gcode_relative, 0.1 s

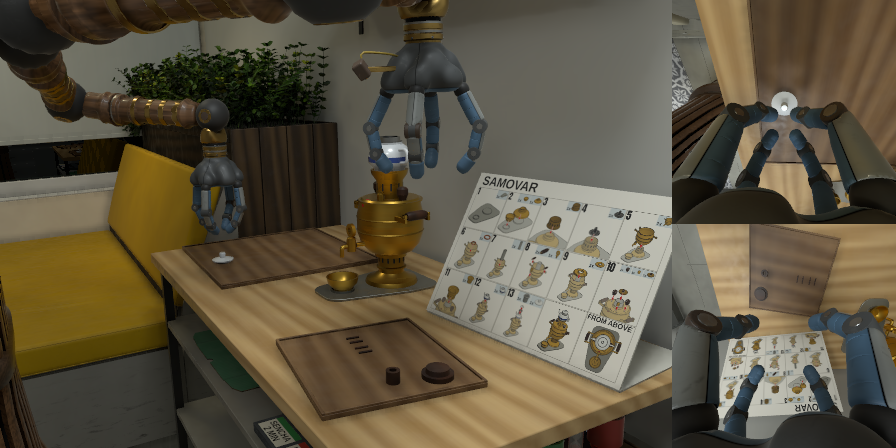R 605 -345 327, 0 0 -100, 71 70 0, 100, tips 0 -60 179, 60 0 179, 0 60 179, -60 0 179. L 481 388 105, -1 0 -100, 71 70 -1, 32, tips 0 26 179, 26 0 179, 0 -25 179, -26 0 179. Base. Camera 38 -1150 451, 44 87 -22, 89 -46 -4

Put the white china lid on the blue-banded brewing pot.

T1 G91 G1 X0.0 Y0.0 Z0.0 A0.0 B0.0 C0.0 S100.4
T2 G91 G1 X-0.1 Y-0.1 Z-11.6 A0.0 B0.0 C0.0 S32.1
